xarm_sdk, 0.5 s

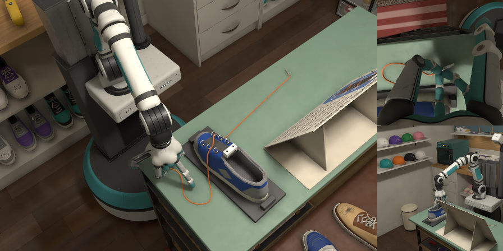R 517 -129 24, 0 0 -100, -45 89 0, 2, tips 0 -8 133, 97 -32 141, 6 9 134, -6 5 133, -93 -31 143. Base. Camera 1087 -420 1114, -48 33 -81, 66 75 -8
arm.set_servo_cartesian([516.7, -128.7, 24.1, -180.0, -0.1, -153.1])
arm.set_gripper_position(11)
arm.move_thumb(0.0, -8.4, 132.9)
arm.move_index(97.5, -31.6, 141.3)
arm.move_middle(6.5, 8.8, 134.1)
arm.move_ring(-5.6, 5.5, 132.6)
arm.move_little(-93.1, -30.7, 143.4)
base.move(0.0, 0.0, 0.0)

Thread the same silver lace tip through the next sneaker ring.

arm.set_servo_cartesian([538.0, -141.3, 61.4, -178.4, 7.4, -166.4])
arm.set_gripper_position(0)
arm.move_thumb(0.0, -4.9, 130.7)
arm.move_index(97.1, -31.5, 141.5)
arm.move_middle(3.0, 4.5, 130.6)
arm.move_ring(-2.6, 3.3, 129.7)
arm.move_little(-92.8, -30.7, 143.5)
base.move(0.0, 0.1, 0.0)
